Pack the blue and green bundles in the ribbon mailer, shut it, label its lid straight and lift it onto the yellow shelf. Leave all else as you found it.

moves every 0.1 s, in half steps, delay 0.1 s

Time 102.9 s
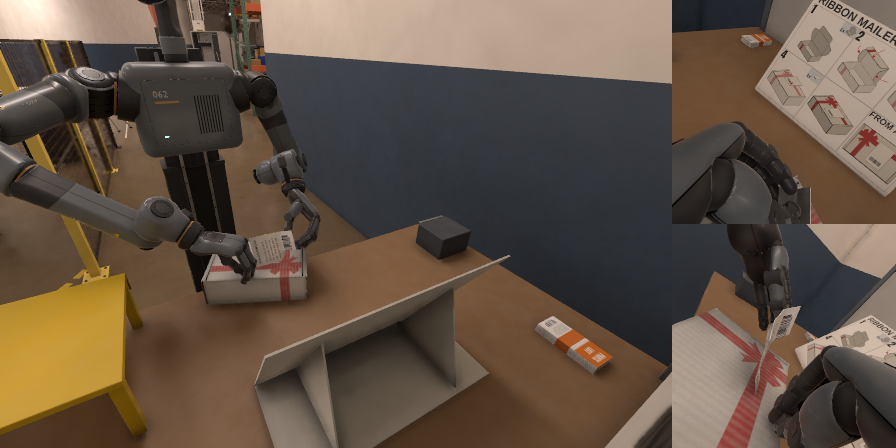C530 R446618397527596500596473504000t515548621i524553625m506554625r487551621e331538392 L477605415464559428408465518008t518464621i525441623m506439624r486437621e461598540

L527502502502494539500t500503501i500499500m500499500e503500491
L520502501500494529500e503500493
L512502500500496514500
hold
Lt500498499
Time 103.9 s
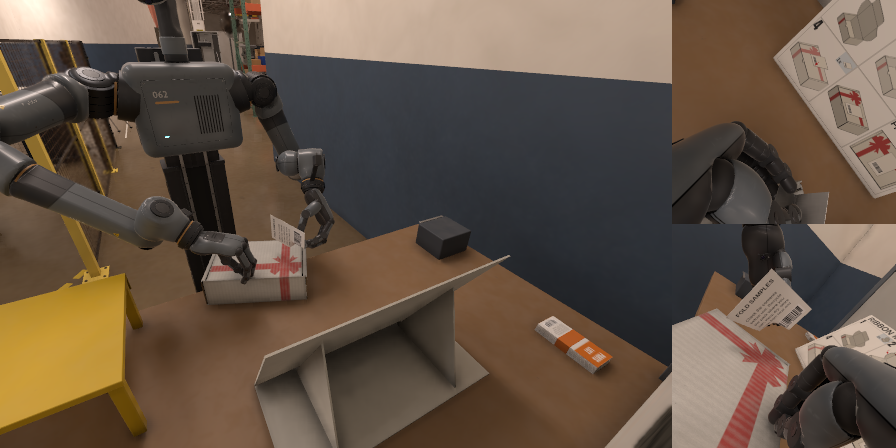C530 R445617397527596501596473503000t515548621i524553625m506553625r487551621e331538392 L484603415452545425422438513010t517465622i525440624m506438624r486437621e463597537

R495446529487492501500t504513494 L542410492497488502500t500503500i500498500m500499500
R488458560477488505500 L551410491493482504500
R482474583472482508500 L555418493491478504500e526490462
R482484578474482507500 L547434496492478503500t500502501
R486490559482488505500 L534452497494484502500
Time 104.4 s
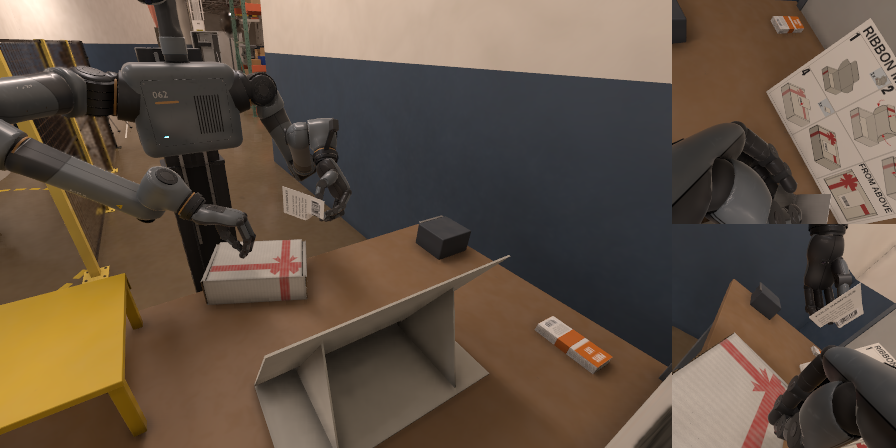C530 R443607409524596488596478516000t515547621i524552625m506553625r487551621e331525391 L496580413461540417423437506012t517466622i525439624m506438624r486437621e471595526

R492496531489494502500t504510496i499489496m500493497 L517474496t500499500i500501500m500501500
Rt502501499i500495498m500496498 L503492498500498500500
R500500500t501496500i500498499m500498499 L500500500500498500500t500499500i500500501
Rt501497500 L500500500i500499500
Rt501498500
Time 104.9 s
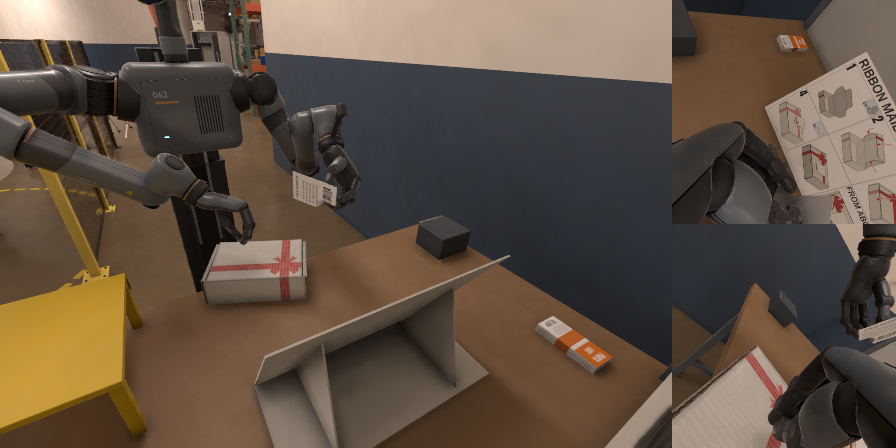C530 R441605416523595480595482523000t515545621i524552625m506553625r487551621e333522391 L501573412467537413423436502011t517466623i525439624m506438624r486437621e473594522

Ri500499500 Lt500501500m500499500
Lt500502500
R501500502
hold
Lt500499500
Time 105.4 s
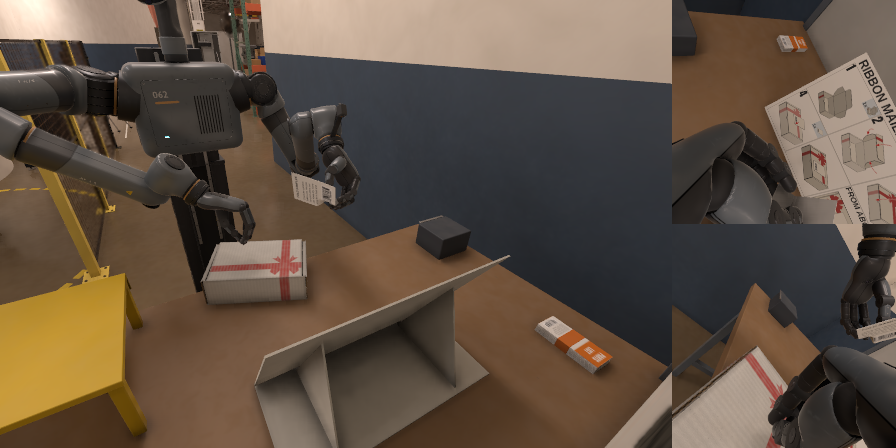C530 R441605416523595481595482523000t515543621i524552625m506552625r487551621e334522391 L501573412467537413423436502014t517468623i525439624m506437624r486437621e472594522

Lt500496499i500501500m500501500
Lt500495499i500502500
R503500515498498501500t500494501i500504501m500504501r500505501
R505502542494496502500t499473505i502525504m500525505r498522505 Lt500499500
R509502570489494502500t497452502i504544501m500543503r496545502e552496495 Lt500502500i500499500
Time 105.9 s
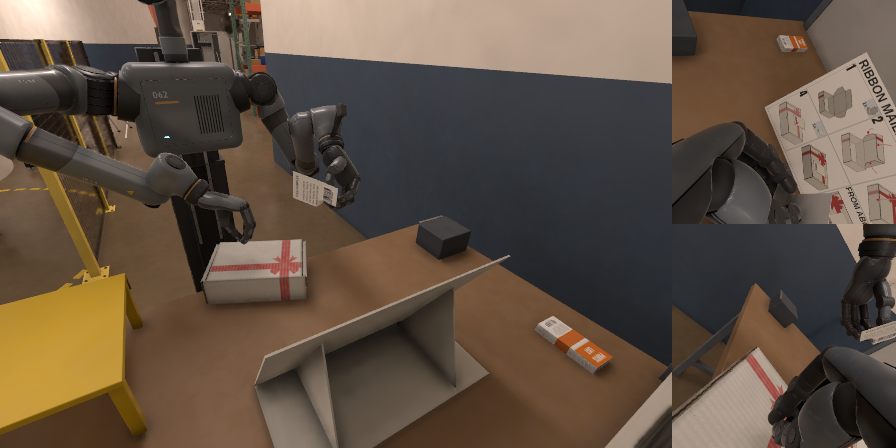C530 R442605418523595480595482524000t515542621i524553625m506553625r487552621e334522391 L501573412467537413423436502009t517464622i525440624m506438624r486437621e472594522

R512500590486492504500t501454499i504544497m500543500r496546499e574496497
R513506601484490505500t502467495i503531494e587504499 Lt500503500
R512520599486490504500t503485496m500516496r499515496e593520504 Lt500502501i500498501m500499500
R510544574489494502500i501508497 Li500499500
R504574540494496502500 Lt500498500i500501500m500501500
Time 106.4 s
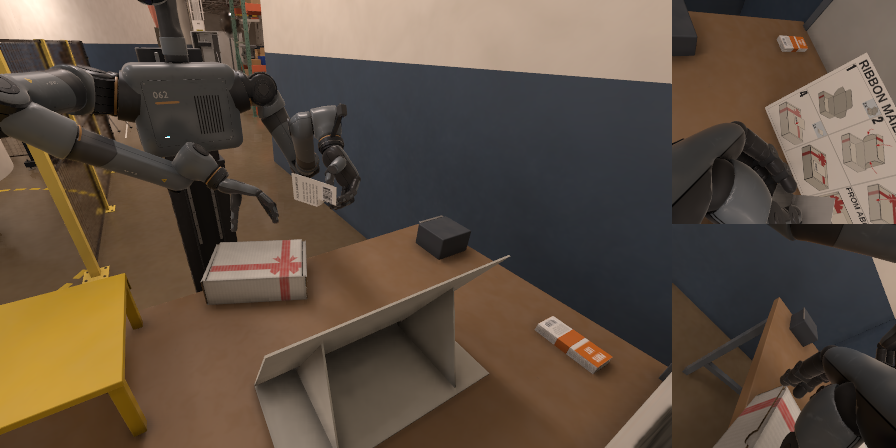C530 R445607441522593470594489533096t516488622i529603624m506603627r482604622e354523391 L501573412467537413423436502012t517467622i525439624m506438624r486437621e472595522

R501586509e520570509 Lt500498500i500501500m500501500
R501578490t501500500i500503499e502556506 Lt500499500
R501552476 Lt500501500i500499500m500499500
R498522463500496500500t500501501 Lt500502500
R495504456500490500500
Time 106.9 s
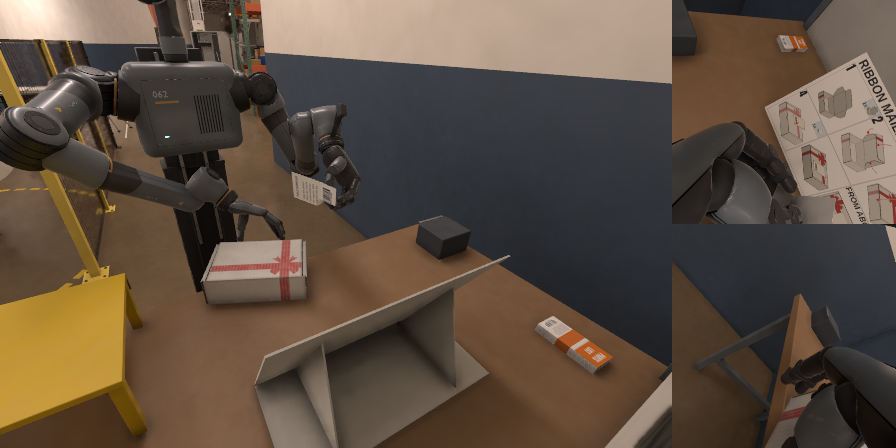C530 R446626443521592468593490535096t517487621i529605624m506607625r482607621e360539393 L501573412467537413423436502012t517467623i525439624m506438624r486437621e472594522

R493500452499484498500 Lt500502500i500499500
R492500450499482498500
R493500452500482500500 Lt500499500
R493498452500482500500 Lt500495499i500502500m500501500
R496498453502482499500 Lt501492498i500504499m500502499
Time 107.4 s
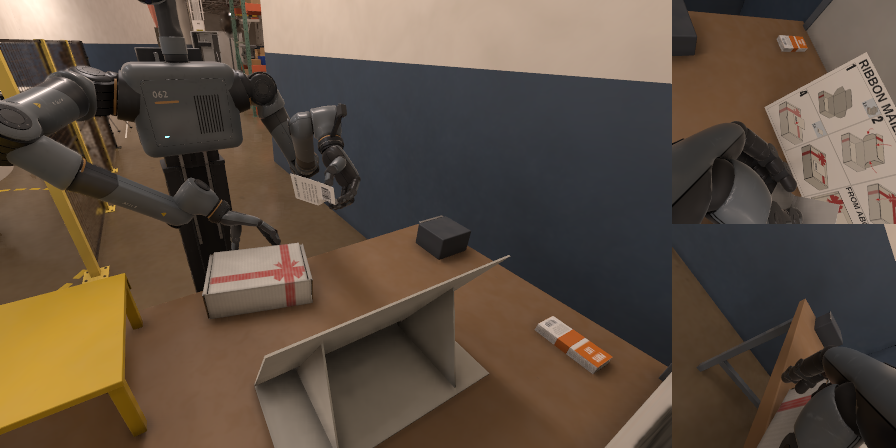C530 R444627431526592471587490548096t517487622i529606624m506607625r482607621e350535391 L501573412467537413423436502015t517469623i525438624m506437624r486437621e472594522

R497500452502482499500
R497500452500482500500t499499500 Lt500499500i500501500m500501500
R500500452500482500500 Lt500503501i500498501
R502500451500482500500 Lt499505502m500499501
R503500453500482500500 Lt500504501i500498500
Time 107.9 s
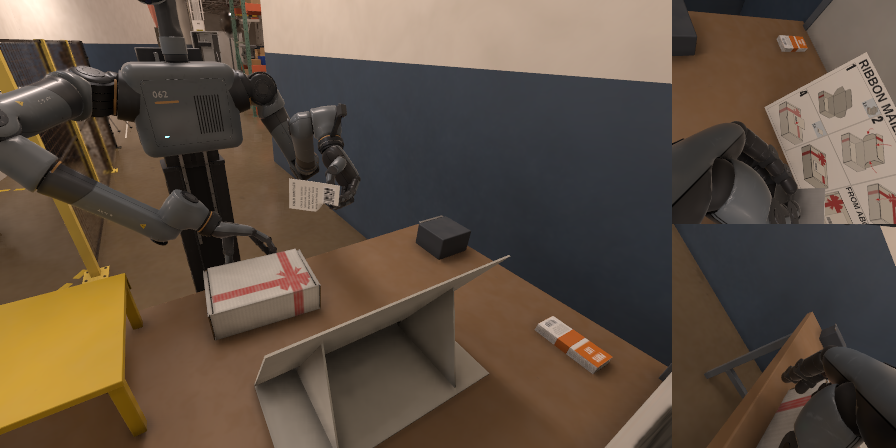C530 R443627418531592476578490562096t517487622i529606624m506607625r482607621e342535391 L501573412467537413423436502007t517463622i525441624m506438624r486437621e472594522

R504500455500484500500 Lt500503501i500498500
R503500467500488500500 Lt500502500
R502500484 Lt500502500
hold
Lm500499500
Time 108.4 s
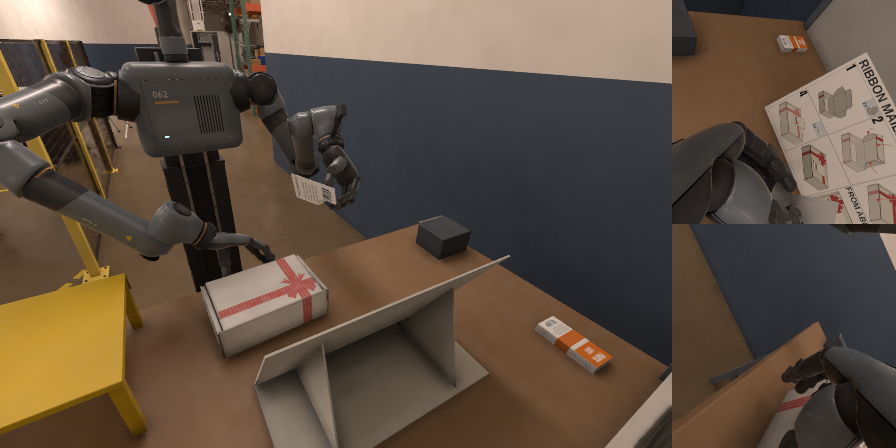C530 R444627409534592480569490571096t517487622i529606624m506607625r482607621e340537391 L501573412467537413423436502013t517468623i525438624m506438625r486437621e472594522

Rt500501500
R493488507t500508502i499495501m500494500r501494500
R478470521t500514502i499489501m500489500r501488500 L499500498500498500500t500498500m500501500
R467452526507504500500t500514502i499489501m500489500r501488500 L496500498498496501500i500501500
R465442520519512497500i499491499m500489499r501488500 L494500499498494501500
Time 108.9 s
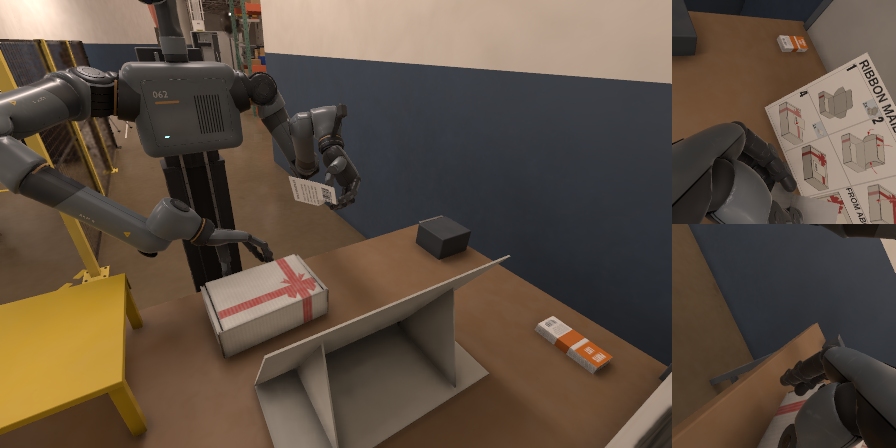C530 R442624411534592480569490571091t516493623i528600626m506601625r483600621e338533391 L501573412468537413423436501015t517468623i525438624m506437625r486437621e472594522

R473442506532520494500i499491499m500489500r501488500 L494502499498492501500
R481452493538524492500i499490500m500488500r501488500 L495502496497492502500
R490458485540524491500t500502498i499489500m500488500r501494500 L496502493496492500500t500501500i500499500
R492460484541526490500t500507499i500495500m500495500r500495500 L494502494496492500500
R492460484542526492500t500509500i500496500m500495500r500496500 L495502496497490502500t500502500m500499500
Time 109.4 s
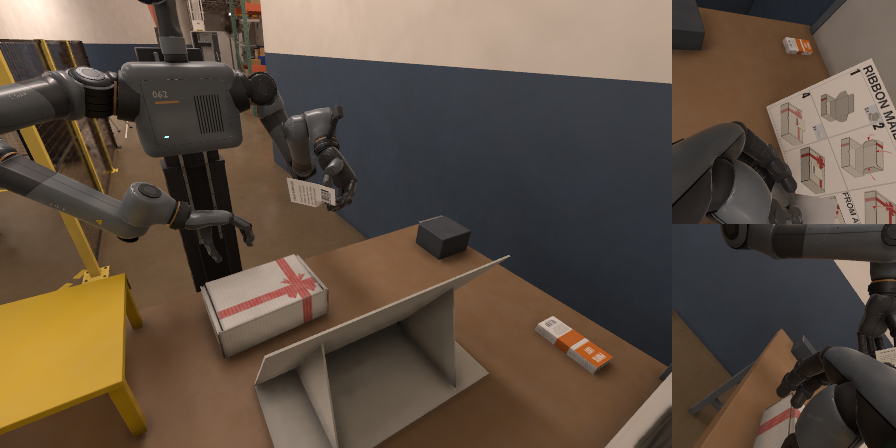C530 R436609412537593500580469552063t517503624i527583625m506583625r484582621e322533394 L500574411473534410424435498012t517467623i525439624m506438625r486437621e470596522

R491462482542526492500t500499500i500499500m500499500 L493502497497488502500
R491462482541526490500t500506500i499493500m500496500 L492502495497490502500
R492464484541526490500t500501500i500499500m500499500 L493502493497490502500
R496466483540526491500t500504500 L494504494497488502500t500498500m500501500
R505468482540526491500i500501500 L494504494496488500500i500501500
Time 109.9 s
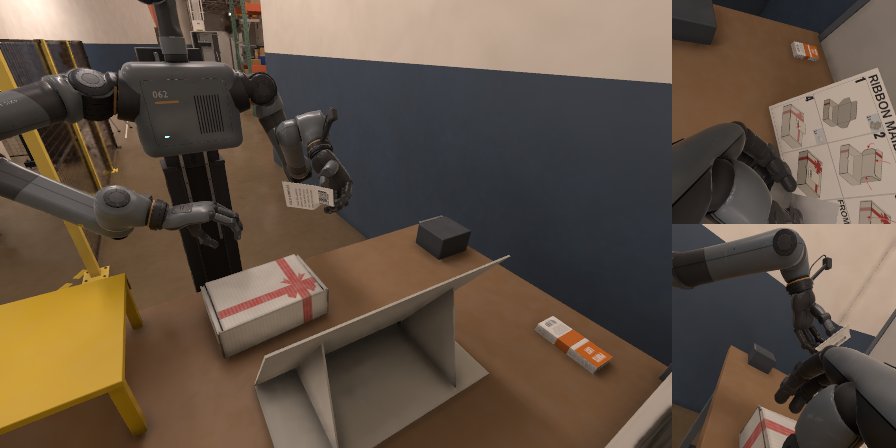C530 R434598409547585525584449515049t517511624i526576625m506578625r485579621e310539400 L498574409482531407425434493015t517469623i525438624m506437625r486437621e466597520

R512470482541526490500t500509499i500495499m500498499 L494502494496488500500
R517474482541526490500t500502500i500501500m500501500 L494502494495490503500
R521474481540526491500t500501500i500502500m500501500 L494504494495490503500
R526476481540526491500 L491504494497488502500t500501500i500499500
R529476482540526491500 L491502494497488502500t500502500e492504495
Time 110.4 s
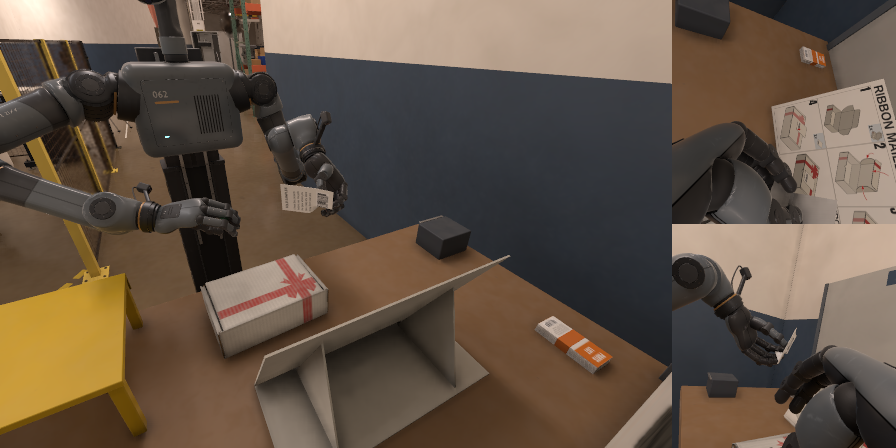C530 R438590404562567541579444473046t517516624i526578625m506578624r485579621e306549405 L497575408491527404428432488012t517467623i525439624m506438625r486437621e462599519

R529476482540526491500 L494502494496490500500m500499500
R528476484540526491500 L494502494496490500500
R528476484540526491500 L494502494497490502500
R527476483540526491500 L494502494497490502500
R527476483540526491500 L495502496497490502500t500498500m500501500
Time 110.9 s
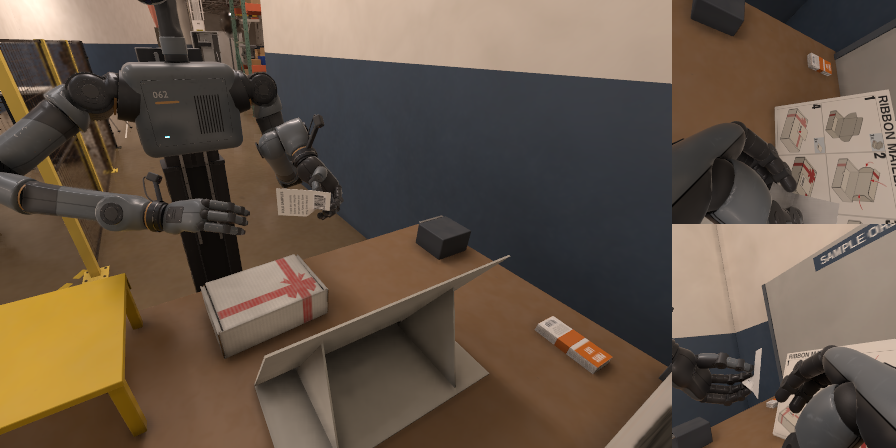C530 R446582400577545546564456436047t517515624i526578625m506579624r485579621e307568413 L495575406501523403430431483015t517469623i525438624m506437625r486437621e459600517

R527478483540528491500 L495502496497492502500i500501500
R528476484540528491500 L495502496497492502500
R529476486538526492500e567580578 L498502497
R529476486538526492500e577568579 L499502498498494501500t500501500i500499500
R525478487535524492500e576554574 L499502498
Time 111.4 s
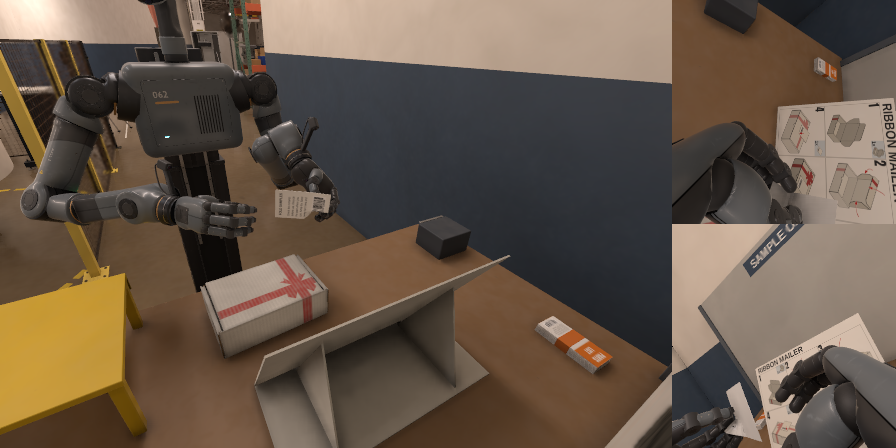C530 R454575395590522538542482411047t517515624i526579625m506579624r485579621e320591432 L494576405508521402432429480012t517467623i525439624m506438625r486437621e456601516

R520484490527520494500 L496502498498496501500t500502500
R513490494517512496500
R505494497508506497500 Lm500499500
R502498499502502499500
hold
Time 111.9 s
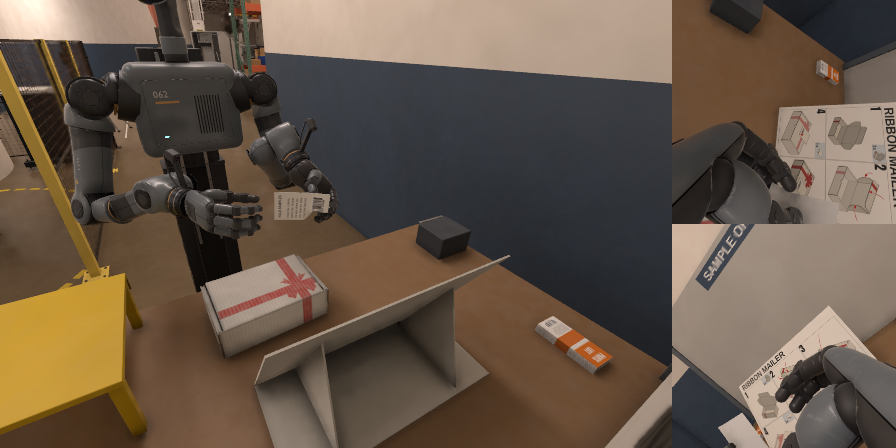C530 R458571392595510528528500404047t517515624i526579625m506579624r485579621e334600445 L494576404511519403434428478015t517469623i525438624m506437625r486437621e454601515

R501500502 Lt500498500i500501500m500501500
R504502502504500500500t500505500i500495500m500495500r500495500 Lt500496499i500502500m500502499
R508504502513500501500 Lt500496499
R513506501520500501500t500505500i500495500m500495500r500495500 Lt500498500
R514506500522500500500t500504500i500495500m500495500r500495500 Lt500501500i500499500m500499500
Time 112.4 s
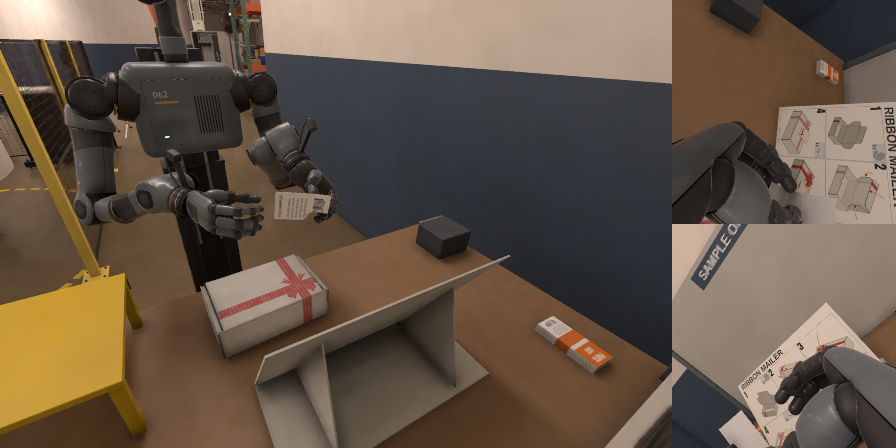C530 R459571393595509528528504404040t517518624i526575625m506575624r485575621e335600446 L494576404511520403434428478011t517466622i525440624m506438624r486437621e454601515

R516506502522500500500t500504500i500495500m500495500r500495500
R518506503520500501500t500504500i500495500m500495500r500495500 Lt500503500i500498500
R521506503516500502500t500505500i500495500m500495500r500495500e521500499
R528504506510500501500t500505500i500495500m500495500r500495500e517496489 Lt500501500
R530502509t500505500i500495500m500495500r500495500e512494482 Lt500496500i500502500m500501500
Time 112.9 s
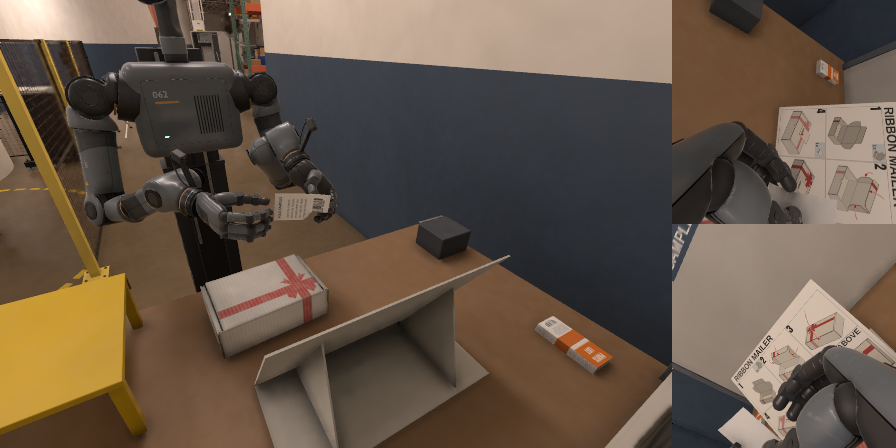C530 R464573393595504530528523407027t517524624i525568625m506568624r486568621e341601446 L494576404511520403434428478014t517468623i525438624m506437624r486437621e454601515

R530500509t500505500i500495500m500495500r500495500e510494479 Lt501492498i500504499m500502499
R523500506t500505500i500495500m500495500r500495500e508496483 Lt501490497i500506498m500503499
Rt500505500i499495500m500495500r500495500e505498492 Lt500496499i500502500m500501500
R501500502t500505500i499494500m500495500r500495500 Lt499508502i500495501m500498501
Rt500506500i499494500m500495500r500495500 Lt499510503m500497501
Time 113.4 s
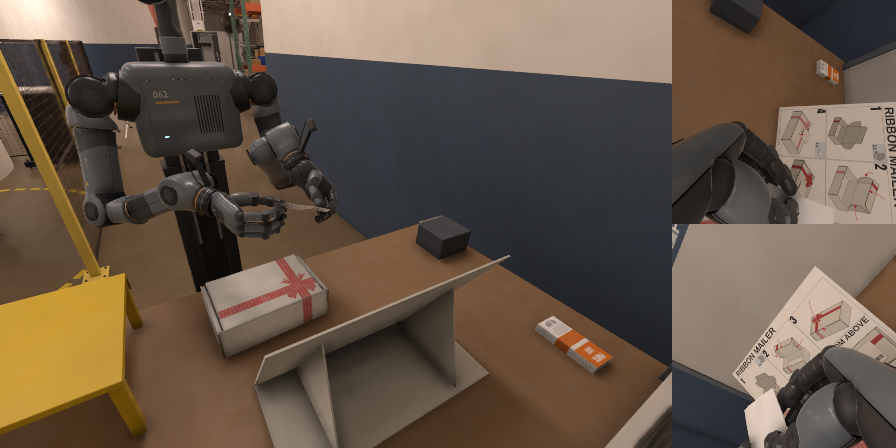C530 R471573395595504530528524407012t517532624i525560625m506560625r486560621e344599442 L494576404511520403434428478002t518460620i524443623m506440623r486437621e454601515

Rt500506500i499494500m500495500r500495500
Rt500506500i500495500m500495500r500495500
Rm500498500r500496500
Rt501510497i499494498m500498499r501494500
Rt502518492i499489495m500495497
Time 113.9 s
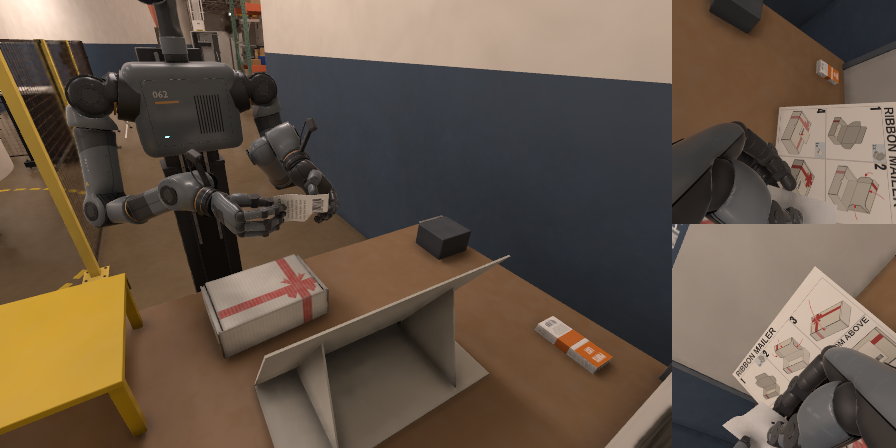C530 R470573395595504530528524407000t517538624i524553626m506554625r487553621e344599442 L494576404511520403434428478016t517469623i525437624m506437624r486437621e454601515

Rt503524489i499486493m500493496
hold
Ri499486494m500492496
hold
hold
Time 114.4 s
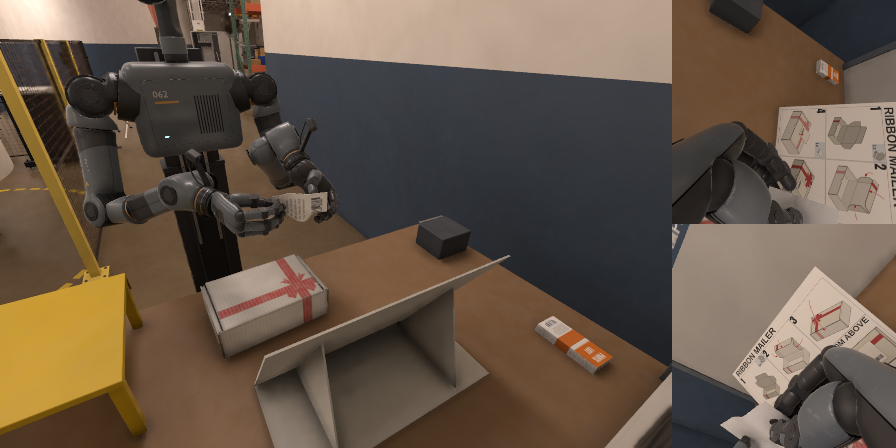C530 R470573395595504530528524407000t516541623i524552624m506553624r487548621e344599442 L494576404511520403434428478016t517469623i525437624m506437624r486437621e454601515

L499498503t500506500i501494500m500494500r499494500
Lt500512500i501488500m500488500r499489500
L500498507t500516500i501484500m500484500r499485500
L499498510t500518500i502483500m500483500r499483500
L498498508t500518500i502483500m500483500r499484500
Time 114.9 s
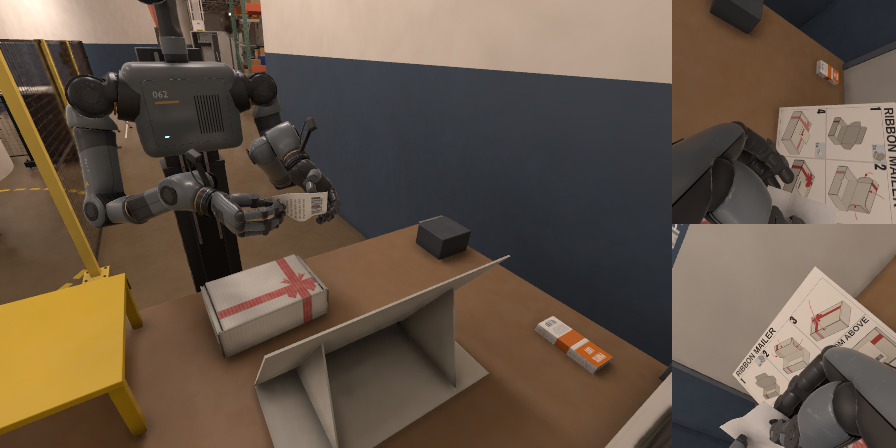C530 R470573395595504530528524407000t516541623i524552625m506553624r487548621e344599442 L494576405511520403434428478038t517480624i526426624m506426624r485426621e454601515

L498498508r499488500
hold
Lr500497500
hold
hold
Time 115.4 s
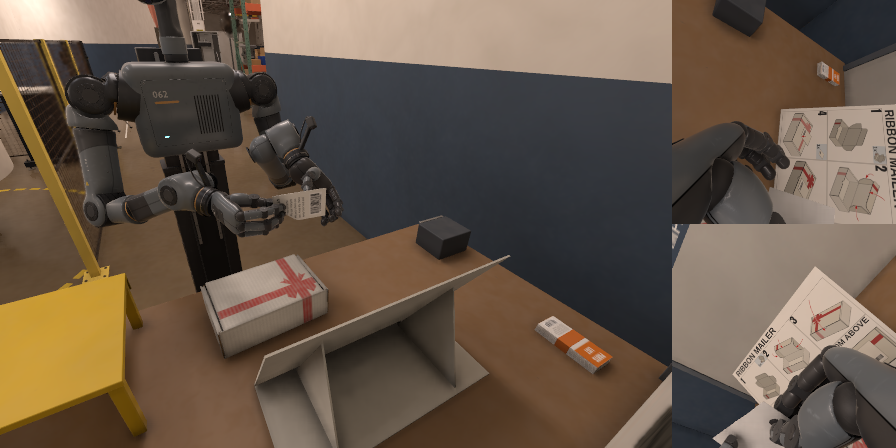C530 R470573395595504530528524407000t516541623i524552625m506553624r487548621e344599442 L494575407511520403434428478072t517498624i528409624m506409624r483409621e454601517

R498500497499498498500 L509498518495510492500t500497500i500505500m500503500r500503500
R496502493498494497500 L516498535490522485500t500491500i499510500m500509500r501508500
R495502492495490496500 L519496545488530477500t500488500i499512500m500512500r501512500e523492599
R492502488495490496500 L517494541485534474500t500496500i500503500m500501500r501507500e528482606
R490504485495488496500 L509496521484536472500t501492500i500505500m500501500r500505500e530476588
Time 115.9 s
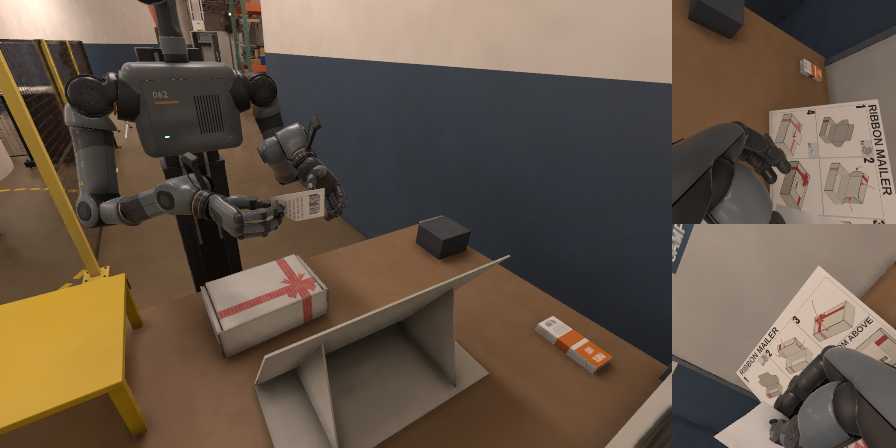C530 R470573394594503534532522408000t516541623i524552625m506553624r487548621e341598438 L496575413498513401424435492057t517490624i527418624m506417624r484416621e457600530

R488504482494486494500 L499500498484538472500t500498500i500502500m500503500
R489504479493484493500 L494502487484538472500t500497500
R489504479493484493500 L495502484484538472500t500499500i500501500m500501500
R488504482493484493500t504521491i499486494 L495500484484538475500t500492499i500505500m500501500
R489504483493484493500 L495500484484538475500t500498500i500501500m500501500
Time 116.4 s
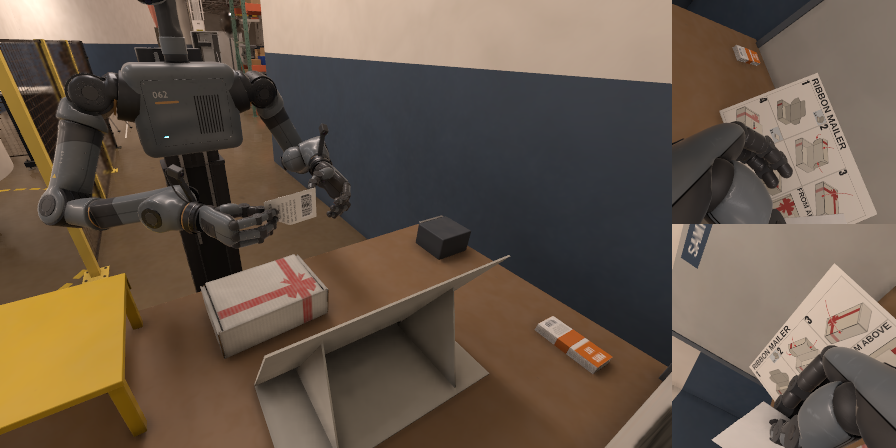C530 R467575389589500546545514412000t516541623i524552625m506553624r487548621e331589423 L495574413465504406414459530048t517485624i526421624m506420625r485421621e467593547

R490504485492484495500 L494500483484536472500t500501500i500499500
R489504483492486495500 L494500480484536472500
R491504482495488496500 L494500480485538474500
R493502485496490498500 L496500483485536474500
R494502490496494498500 L500500488488528477500
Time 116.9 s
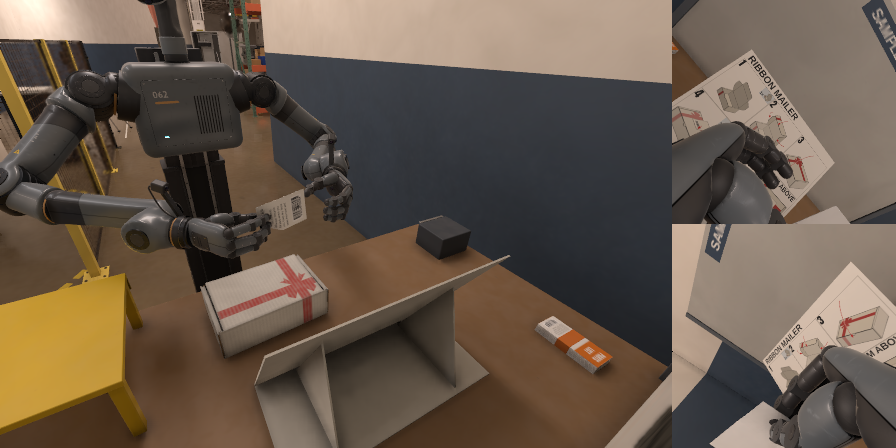C530 R464575385582498557557506418000t516541623i524552625m506553624r487548621e326567404 L491574408435504424424486564046t517484623i526422624m506421625r485421621e491573549

R494502494498494497500 L501500490494520483500
R496500498499496498500 L500500496497512492500
hold
L500500500
hold
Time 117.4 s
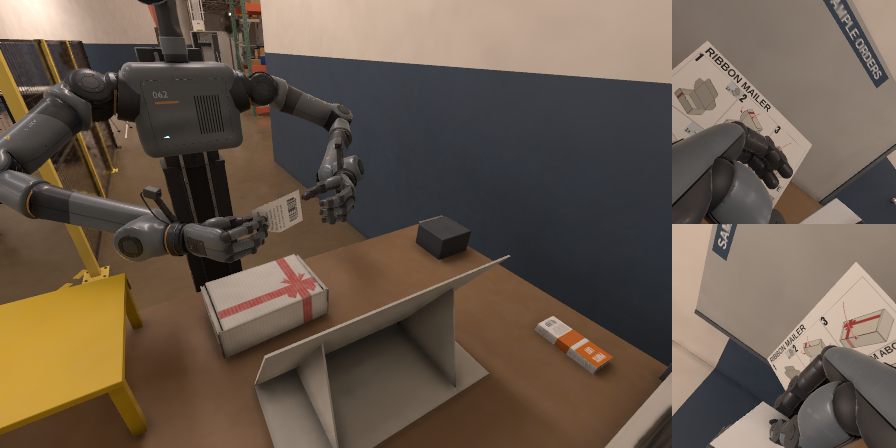C530 R462576383580497560560503420000t516541623i524552625m506553624r487548621e326559400 L490574407424508435435500576046t517484623i526422624m506421625r485421621e502557544

L496500498t500498500i500502500m500503500r500503500
L480504494499494498500t500495500i500504500m500505500r500505500
L465504489499490498500i500504500m500505500r500505500
L464504485499492498500t500496500i500504500m500505500r500505500
L468502480t500496500i500504500m500505500r500505500
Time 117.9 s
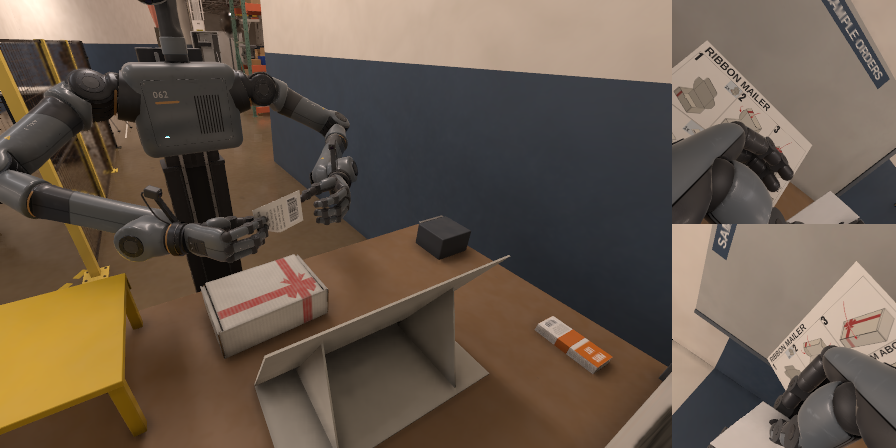C530 R462576383580498560561503420000t516541623i524552625m506553624r487548621e326559400 L487575405427508433432500574039t517481623i526425624m506426625r485425621e498565544

L474502479500498500500i500504500m500505500r500505500
L480502480t500496500i500504500m500505500r500505500
L487502487t500496500i500504500m500505500r500505500
Lt500496500i500504500m500505500r500505500
Lt500496500i500504500m500505500r500505500
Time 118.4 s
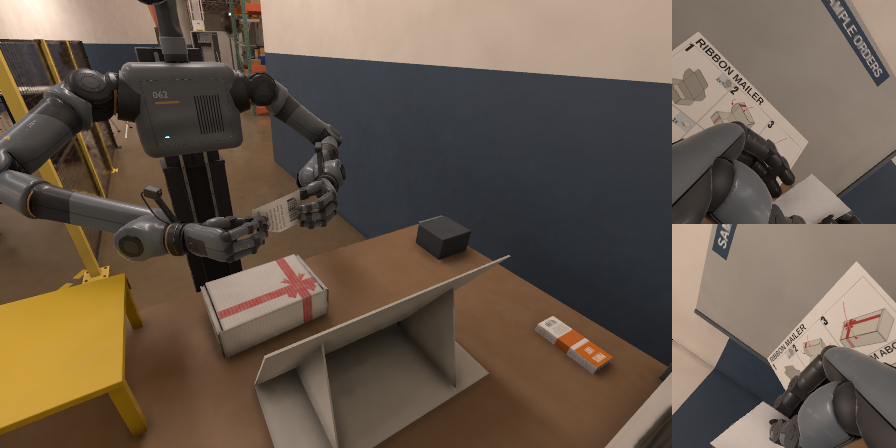C530 R462576383580498560561503420000t516541623i524552625m506553624r487548621e326559400 L480575400428509431431501572027t517476624i526431624m506433625r486433621e493575540

Lt500496500i500504500m500505500r500505500
Lt500496500i500504500m500505500r500505500
Rt505521492m500491496 Lt500496500i500504500m500505500r500505500
Lt500495500i500504500m500505500r500506500
Lt500495500i500504500m500505500r500506500
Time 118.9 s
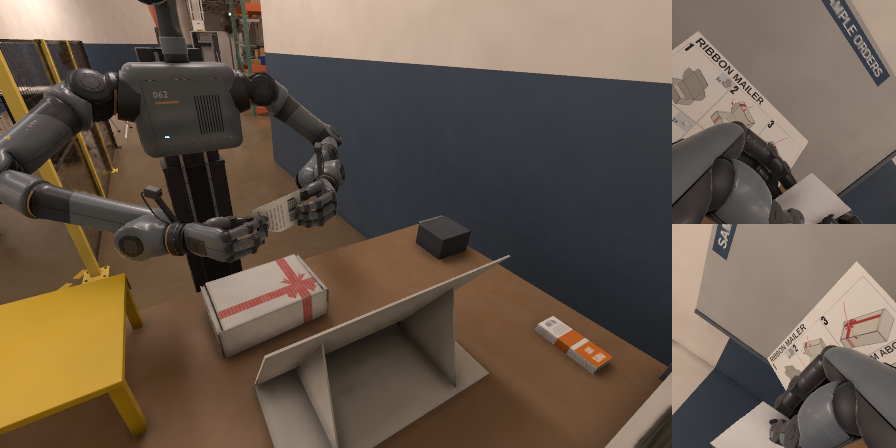C530 R462576383580498560561503420000t517541623i524552625m506553624r487548621e326559400 L480575400428509431431501572014t517470624i525437624m506441625r486441621e492575540

Lt500495500i500504500m500505500r501506500
Lt500495500i500504500m500505500
Lt500495500i500504500
Lt500495500i500504500
Lt500495499i500505500
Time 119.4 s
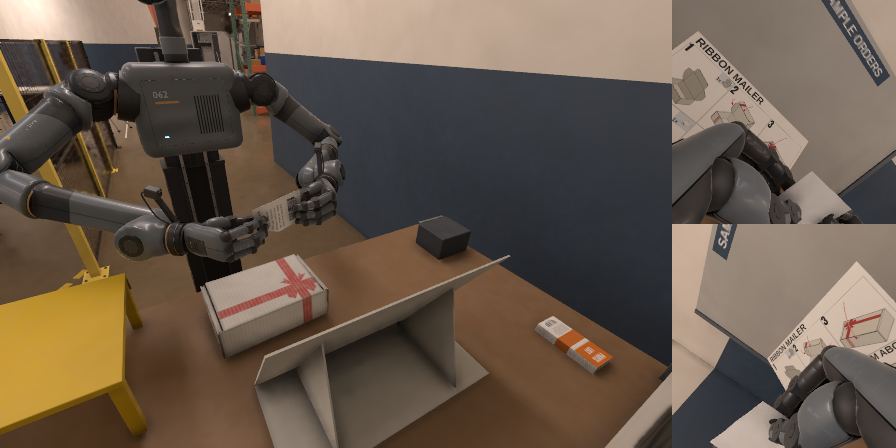C530 R462576383580498560561503420000t517541624i524552625m506553624r487548621e326559400 L480575400428509431431501572001t517463624i524443625m506448625r487448621e492575540

Lt500497499r500501500
Lt500493498i500502499m500504498r500504500
Lt501487495i500504497m500506497
Lt502483494i500506497m500506497
hold
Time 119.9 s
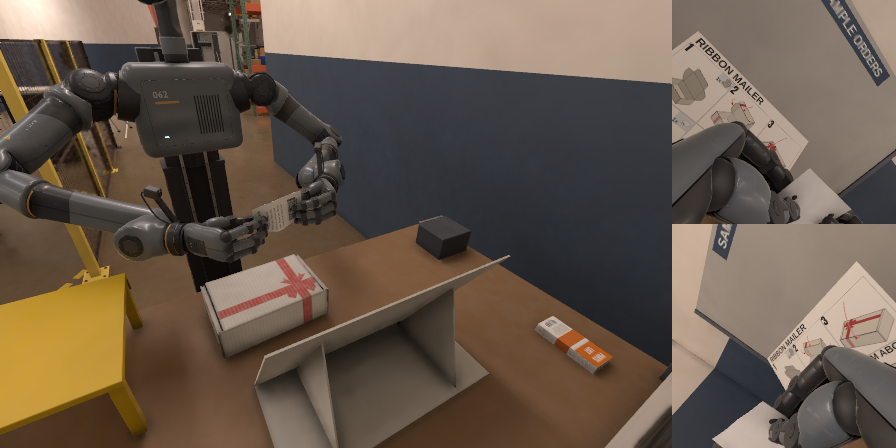C530 R462576383580498560561503420000t517541624i524552625m506552624r487548621e326559400 L480575400428509431431501572000t517461624i524446624m506448625r487451621e492575540

Rt503516494i499489495m500494497 Lm500507497
R499500498t501505498i500496499m500498499 Lt502486495i499507497
R496500498t500499500i500501500m500501500r500501500
Rt500499500i500501500m500502500r500502500
Rt500499500i500502500m500502500r500503500
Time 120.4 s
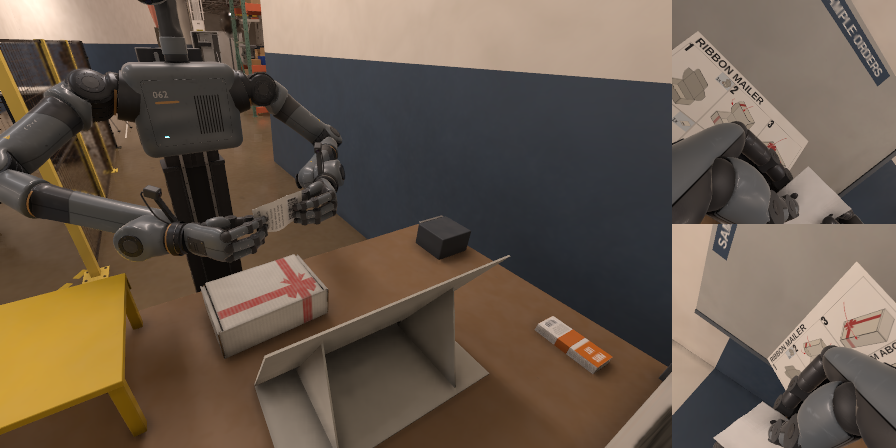C530 R462576383580498561561503421000t517539624i524553625m506552624r487548621e326559400 L480575400428509431431501572000t517459623i524446624m506448625r487452621e492575540

R498500497t500498500i500503500m500503500r500503500
Rt500495500i501506500m500506500r499507500
R495500496t500489499i501511500m500511500r499510499
R488500493t500482498i501515499m500515500r499514500
R481500486t500478497i502517499m500516500r499516500
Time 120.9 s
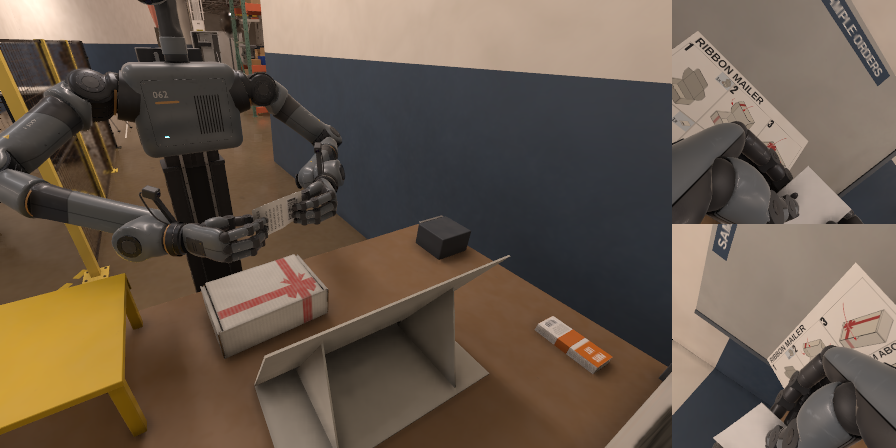C530 R462576383580498561561503421011t517532624i525560625m506560624r487556621e326558399 L480575400428509431431501572000t517459623i524446624m506448625r487452621e492575540

R473502480t500476496i502517500m500517500r498517501
R464502471t500477496i501516500m500516500r498519500 Lt502484494
R461502468t500482496r499514500
R467504474t500488497r499509500 Lt501478492i500505498
Rt499493498 Li500504499m500503499
